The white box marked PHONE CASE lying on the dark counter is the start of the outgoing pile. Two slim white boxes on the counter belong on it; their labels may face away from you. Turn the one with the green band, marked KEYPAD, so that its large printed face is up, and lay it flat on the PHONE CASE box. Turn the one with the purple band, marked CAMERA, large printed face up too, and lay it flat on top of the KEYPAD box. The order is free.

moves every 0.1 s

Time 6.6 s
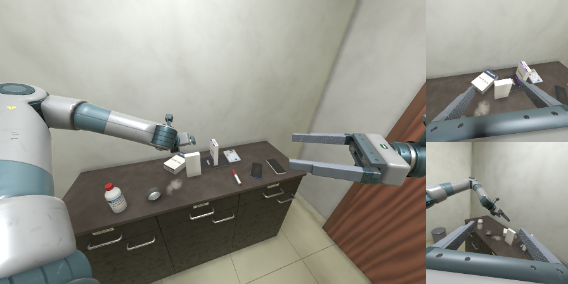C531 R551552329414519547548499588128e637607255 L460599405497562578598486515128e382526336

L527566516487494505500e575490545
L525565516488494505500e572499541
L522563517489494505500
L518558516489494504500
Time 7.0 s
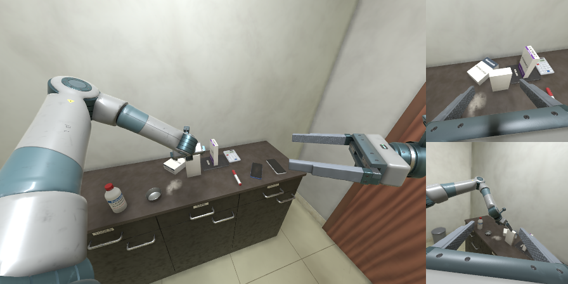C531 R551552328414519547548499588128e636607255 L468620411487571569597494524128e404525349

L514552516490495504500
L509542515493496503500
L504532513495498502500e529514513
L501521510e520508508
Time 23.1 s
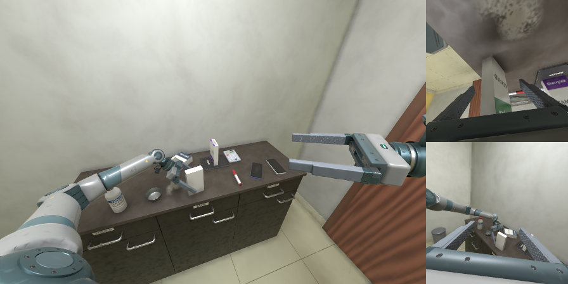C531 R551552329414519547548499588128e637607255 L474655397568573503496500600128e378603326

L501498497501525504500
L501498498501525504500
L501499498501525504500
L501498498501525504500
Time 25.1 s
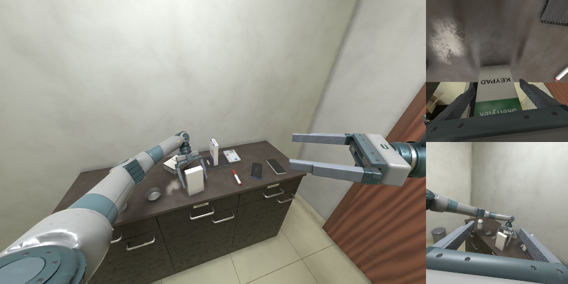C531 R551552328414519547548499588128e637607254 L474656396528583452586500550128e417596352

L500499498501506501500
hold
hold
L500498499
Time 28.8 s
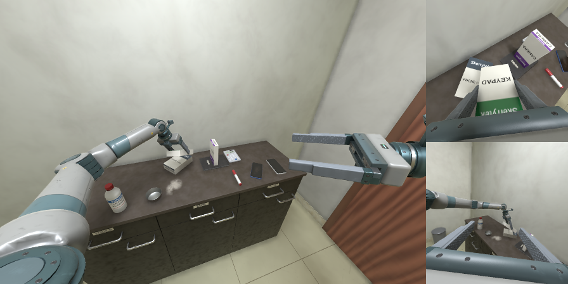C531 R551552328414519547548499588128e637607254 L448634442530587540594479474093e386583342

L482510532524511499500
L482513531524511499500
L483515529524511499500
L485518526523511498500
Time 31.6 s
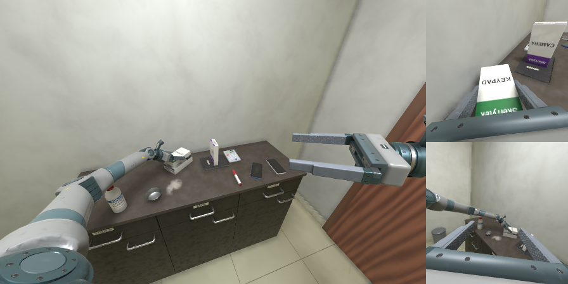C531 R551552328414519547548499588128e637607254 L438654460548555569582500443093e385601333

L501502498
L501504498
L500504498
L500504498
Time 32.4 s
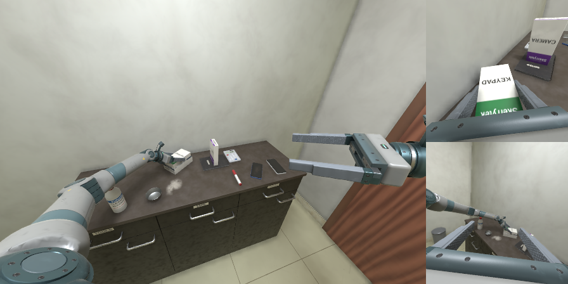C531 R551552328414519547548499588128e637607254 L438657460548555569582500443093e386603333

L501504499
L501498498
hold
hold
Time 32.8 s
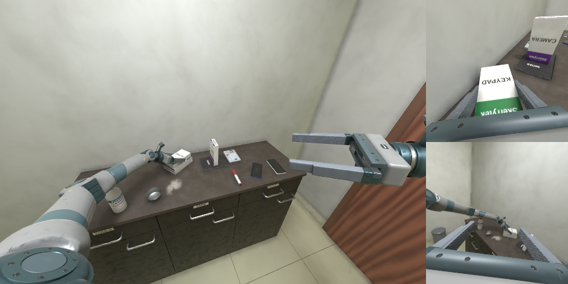C531 R551552328414519547548499588128e637607255 L438658460547555569582500443093e386603333

hold
hold
hold
L500497499500500500535
hold
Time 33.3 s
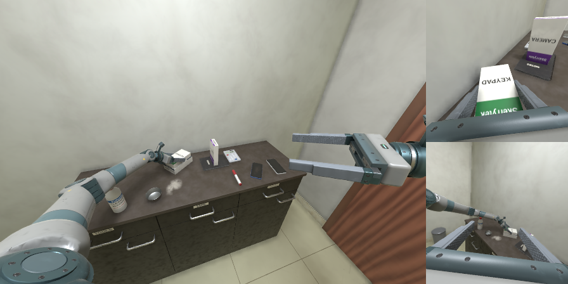C531 R551552328414519547548499588128e637607254 L438658460548555569582500443093e386603333

L500498499
hold
hold
hold
L501487493
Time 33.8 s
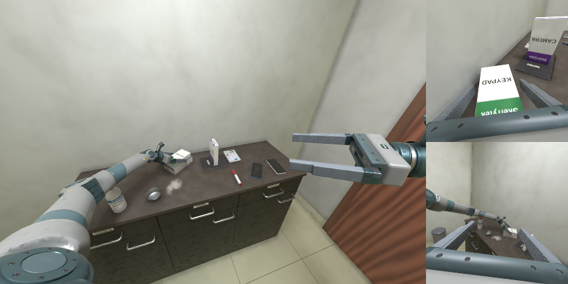C531 R551552328414519547548499588128e637607254 L438658460548555569582500443128e386603333

L503475487
L510465482498497500500
L518462479496495501500e482476497
L526461478494492501500e489481500
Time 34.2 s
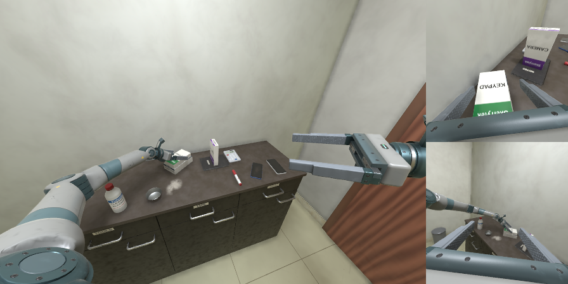C531 R551552328414519547548499588128e637607255 L442648456545557569584499446128e380596331

L534463478491489502500
L540465479490485502500
L546465479489482502500
L550465479490480502500
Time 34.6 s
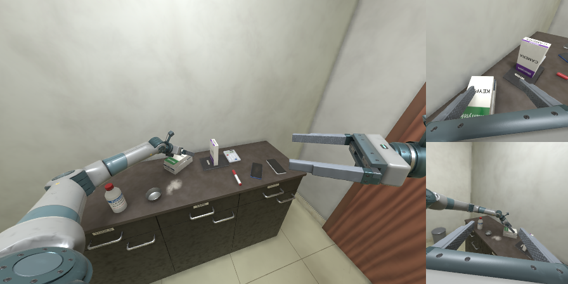C531 R551552328414519547548499588128e637607254 L454638449533565568592496460128e381594333

L555465480490479502500
L558467480491478503500
L561469481492477503500
L563472481493477503500
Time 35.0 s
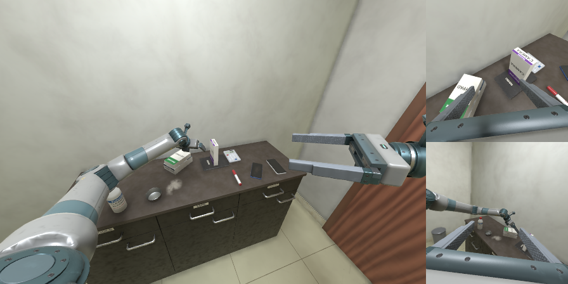C531 R551552328414519547548499588128e637607255 L472628443515573567598495483128e395596342

L564474483494477503500
L564477483495477503500e587495535
L564480486496477503500e586484532
L563483488497478503500e582469530
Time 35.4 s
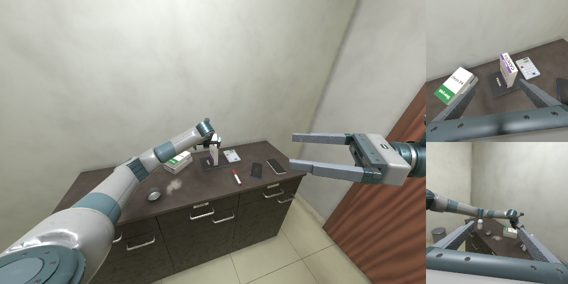C531 R551552328414519547548499588128e637607254 L490622439499576565600497506128e421596353

L558488493499481503500e573464524
L550494497500483502500e566462519
L535502503500488502500e550470512
L522508508500492501500e535478507
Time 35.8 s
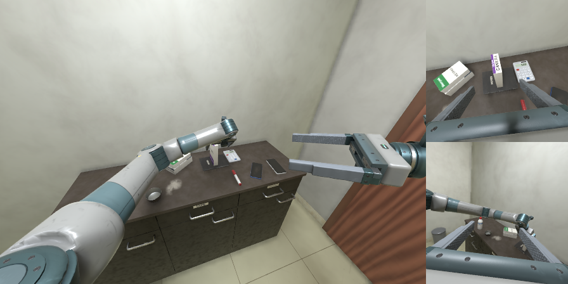C531 R551552328414519547548499588128e636607254 L507621438483576562596500526128e441585360

L510508508e519488503
Le509494501
L500502501
hold
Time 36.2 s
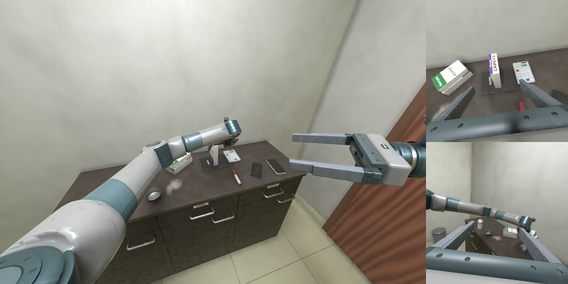C531 R551552328414519547548499588128e636607254 L509623440481576562596501528128e446581361

hold
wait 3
L499500499
L498500499
hold
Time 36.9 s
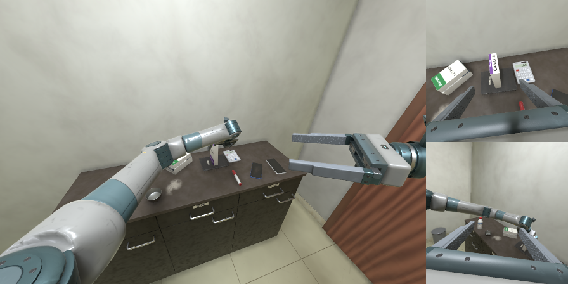C531 R551552328414519547548499588128e636607254 L509623440481577562596501528128e445581361

hold
hold
L496510508500499499460
L492522518500499499460
L489533527500499499460
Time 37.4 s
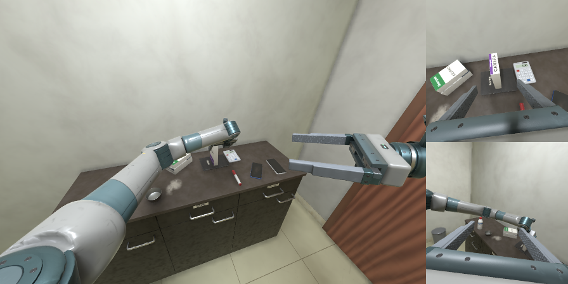C531 R551552328414519547548499588128e636607255 L508626442481577561596500529098e446582361

L488538531501500500478
L488538531501500500500
L488536529
L490532526
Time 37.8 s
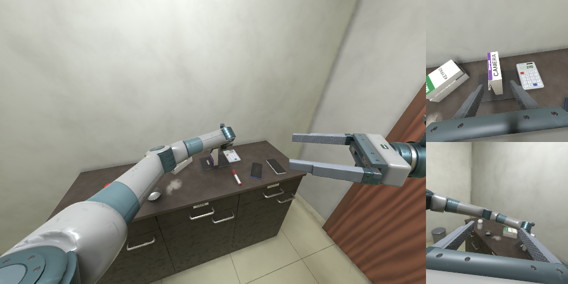C531 R551552328414519547548499588128e636607254 L504638452481577561596500529076e449586359

L491529523
L492525520
L493522517
L495518514
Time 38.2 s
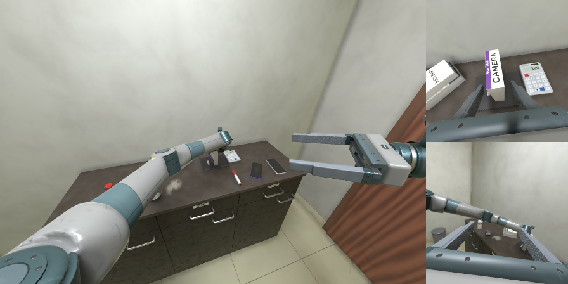C531 R551552328414519547548499588128e636607254 L502647460481577561596500529076e453589359

L495515511
L496511508
L497508506e514498499
hold
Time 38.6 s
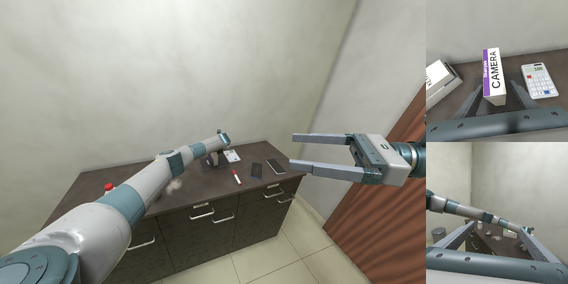C531 R551552328414519547548499588128e636607254 L501652463481577561596500529076e457590358

hold
hold
L500498499500500499460
L499498498500500500460
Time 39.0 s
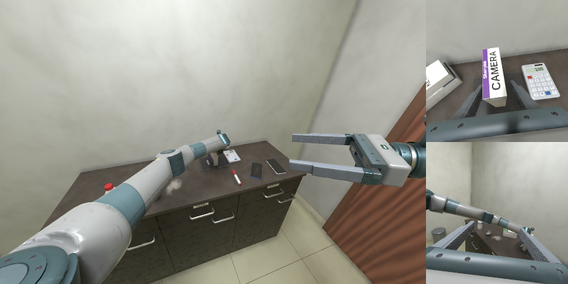C531 R551552328414519547548499588128e636607254 L501652464481577562596500529070e457589358

L499498498500500500460
hold
hold
hold
L499499499500499500496
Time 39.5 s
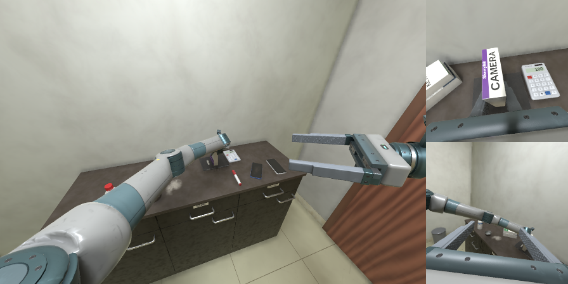C531 R551552328414519547548499588128e636607254 L501652464481577562596500529032e457589358

hold
hold
hold
hold
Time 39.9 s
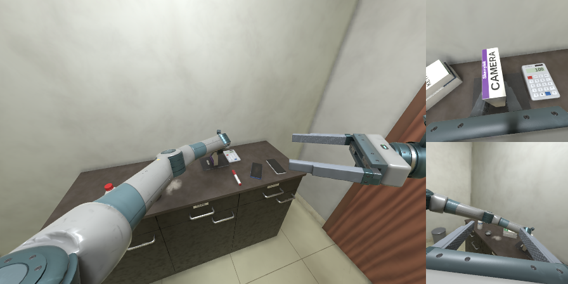C531 R551552328414519547548499588128e636607254 L501652464481577561595500530032e458589358

L496489492500498500500
L492480483500494500500
L485475467500489500500
L479476452500484500500
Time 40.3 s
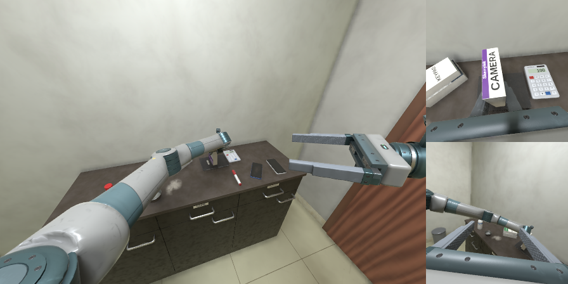C531 R551552328414519547548499588128e636607254 L499648460478576561594500534032e453588359

L473484440500480500500
L471491434500478500500e469498501
L471500434499478500500e474492502
L472506437499479501500e479488502
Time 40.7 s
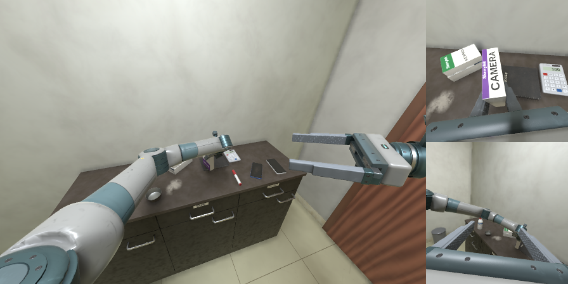C531 R551552328414519547548499588128e636607254 L490644439465576554583499556032e441588359

L475513444499481501500e486492501
L479517453499483501500e493494501
L484520464499486500500e498496501
L488521474499489500500e502501500
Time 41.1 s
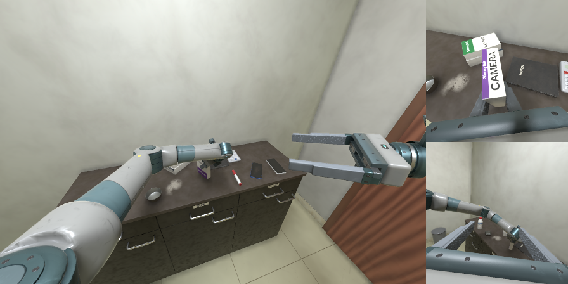C531 R551552328414519547548499588128e636607254 L484650425456576547572499569032e437585360

L492519483499492500500e504504499
L496515490
L498509494
hold
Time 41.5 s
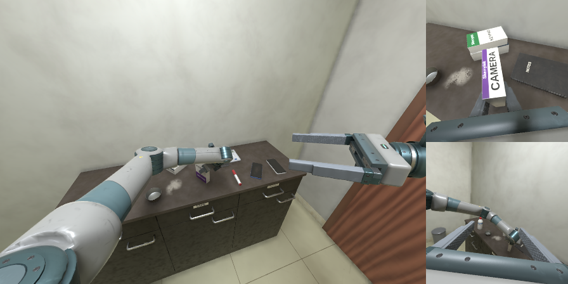C531 R551552328414519547548499588128e636607254 L482655422453577544568500573032e437586359

hold
hold
hold
L499499499500500500540
L499499499500500500540
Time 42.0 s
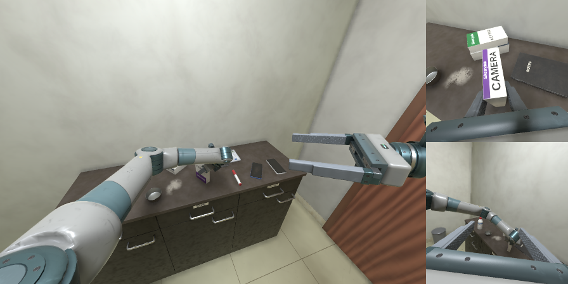C531 R551552328414519547548499588128e636607254 L482655422453577544568500573060e437587359

L499499499500500500540
L500499499500500500540
L500499499500500500540
L500499499500500500516
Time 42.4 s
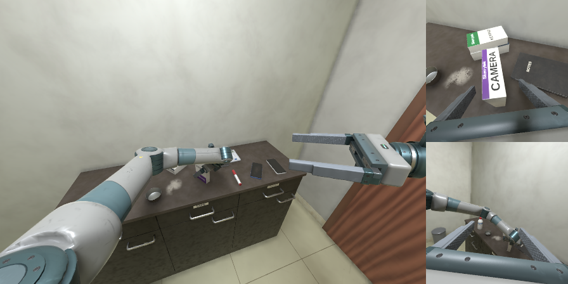C531 R551552328414519547548499588128e636607254 L482655422453577544568500573128e437587359

hold
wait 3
L500499499501505500500
L500498499501511500500
L499498499501517500500
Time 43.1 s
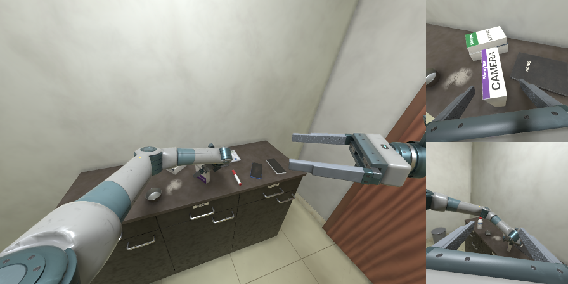C531 R551552328414519547548499588128e636607254 L482655422455576546571500570128e435586359

L499498499501521501500
L499499499501523501500
L500499499501525501500
L500499499501525500500
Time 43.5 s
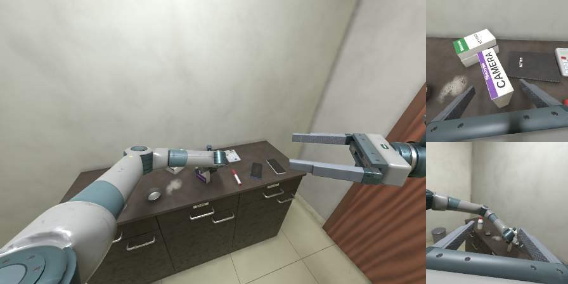C531 R551552328414519547548499588128e636607254 L482655422464576555584500554128e426585358

L499499499501525500500
L499498499501525500500
L500498499501525500500
L500498498501525500500e467491491
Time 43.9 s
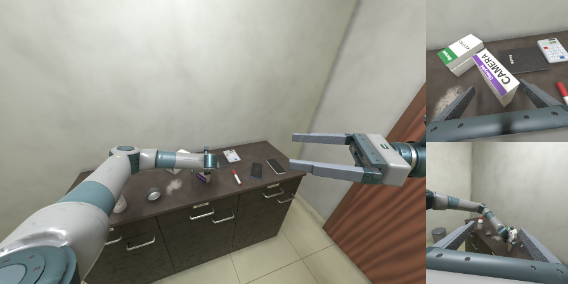C531 R551552328414519547548499588128e636607254 L482655422483575564597500526128e415583356

L501498498501526500500
L500498498501526500500
L500499498501525500500
L500498499502525499500
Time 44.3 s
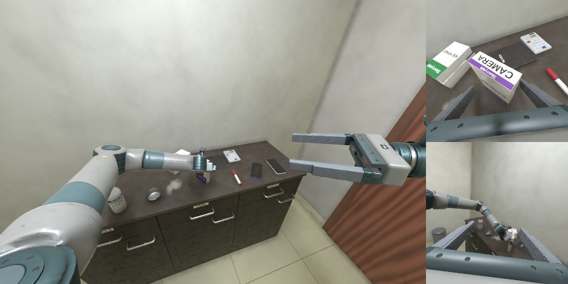C531 R551552328414519547548499588128e637607254 L482655422501574567600500498128e404580352

L500498499501525499500
L500498499501524499500e474489489
L500498499501523499500
L501498499501522499500
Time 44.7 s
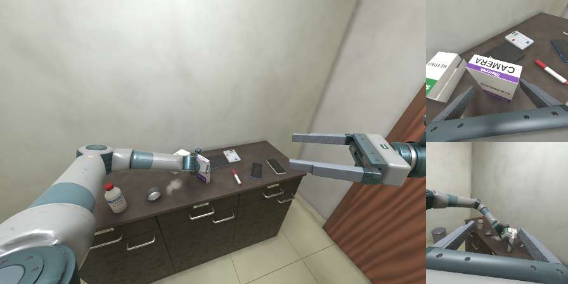C531 R551552328414519547548499588128e637607255 L483655422519573565596500472128e395577348

L500497499501520499500
L500498499501519499500
L500498499501517499500
L501498499501516500500
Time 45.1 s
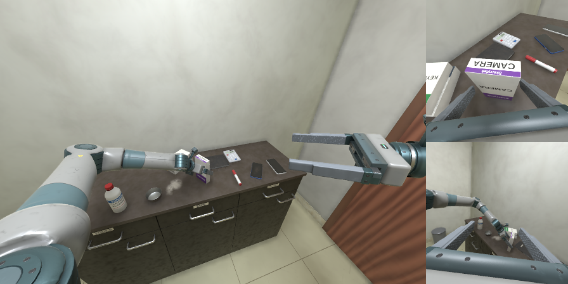C531 R551552328414519547548499588128e637607255 L483655422533573560588499452128e389575346

L501498499501514500500
L501498499501513500500
L500499498501511499500
L500499498501509499500e498491500
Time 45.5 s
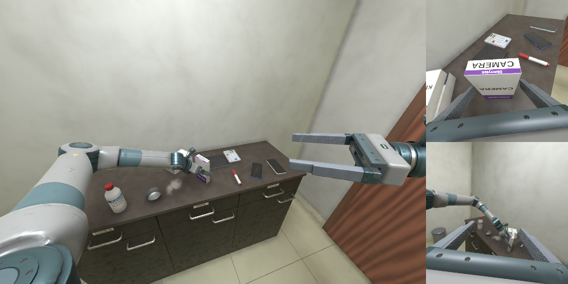C531 R551552328414519547548499588128e637607255 L483655422542572555580500440128e387573344

L500498499501508499500
L500498499500507500500
L500498499500506500500
hold
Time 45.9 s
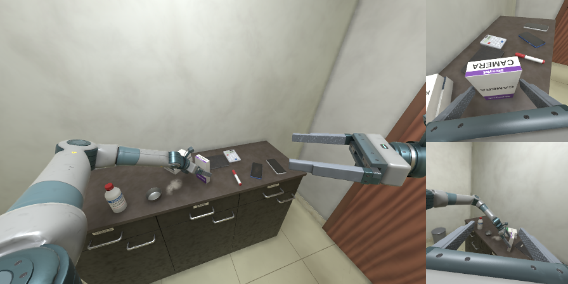C531 R551552328414519547548499588128e637607255 L483655422547572552574500433128e387570345

hold
hold
L501498499500500500463
hold
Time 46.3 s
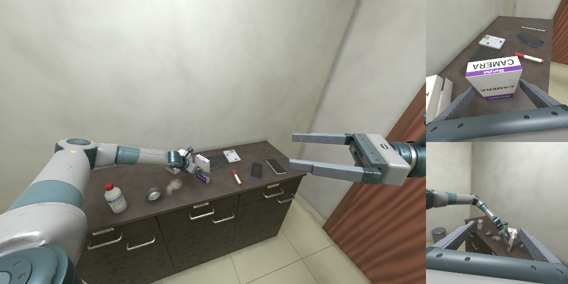C531 R551552328414519547548499588128e637607255 L483654422548572551573499432128e387569345

hold
L500499498
L500499498
L500499498500500500497
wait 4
L501499498
hold
hold
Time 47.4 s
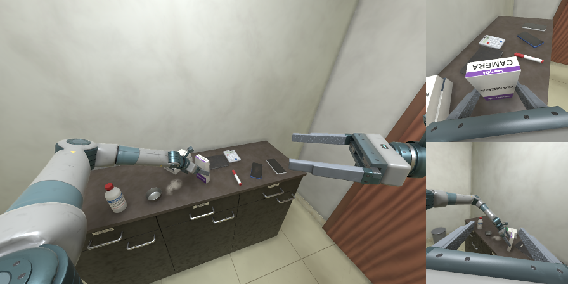C531 R551552328414519547548499588128e637607255 L483654422548572551574499432093e387569345

L501488498499498499500
L499477499497495498500
L497470501495490495500
L495471502492485493500
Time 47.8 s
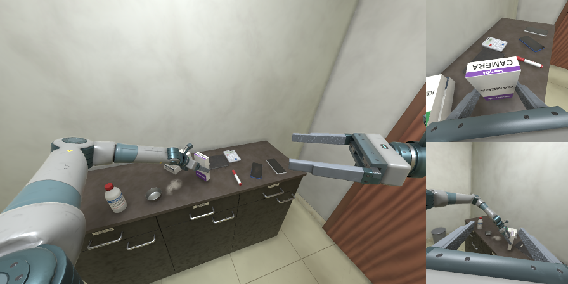C531 R551552328414519547548499588128e637607254 L483650422547572551577496436093e386568344

L494474503491482491500
L493477505490479490500
L492479505490478490500
L492480505490478490500e501497501
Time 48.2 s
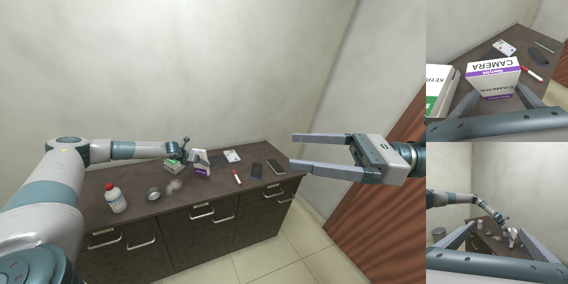C531 R551552328414519547548499588128e637607254 L480642424542573554588480457093e384566343

L491481506490478489500e501496501
L490481507490478489500e501496501
L489483507491478489500e501497501
L488483508491478489500
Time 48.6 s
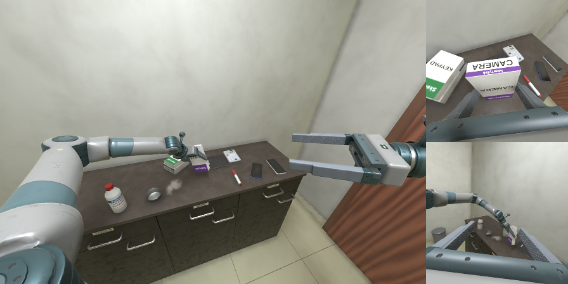C531 R551552328414519547548499588128e637607254 L477637426538574555592466482093e383565343

L487484508492478489500
L486484510492478488500
L486485510492478488500
L485487510492478488500
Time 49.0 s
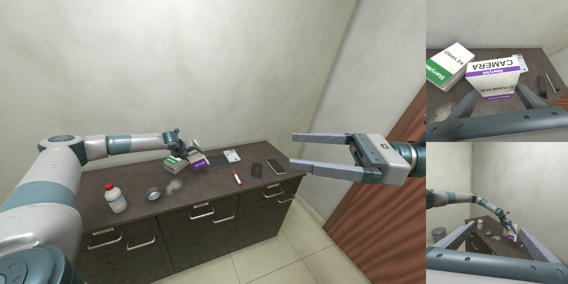C531 R551552328414519547548499588128e637607255 L472632430534575557588454508093e382565342

L486488510493477488500
L485489510493477488500
L485489511493478488500
L484490511493478487500e501497501
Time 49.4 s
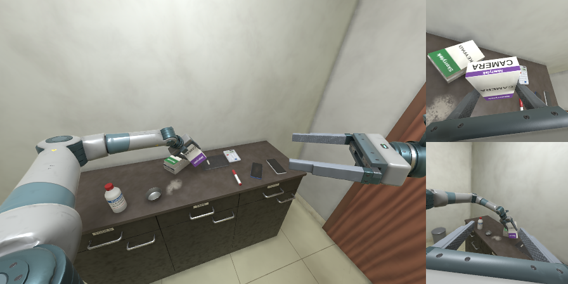C531 R551552328414519547548499588128e637607255 L468629434530575559576444533093e382565341

L484491512494478487500
L484492512494478487500
L484493511494478487500
L484493512494478486500
